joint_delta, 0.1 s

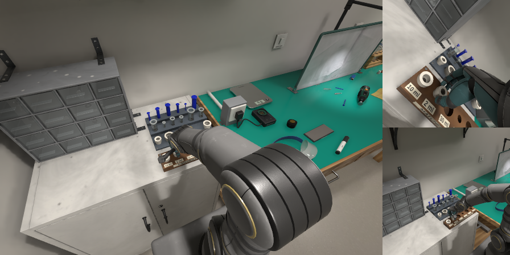R joints 16 -9 18 140 -16 12 17, 415 11 42, 0 -8 -100, 100 -1 0, 25, tips 13 20 105, 20 57 105, 6 57 105. Torso joints 537. Base. Head -24 46. Camera 13 126 603, 63 -28 -72, -41 -91 0

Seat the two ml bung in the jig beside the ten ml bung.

R472480471491539528460511t500494499i500505500m500505500
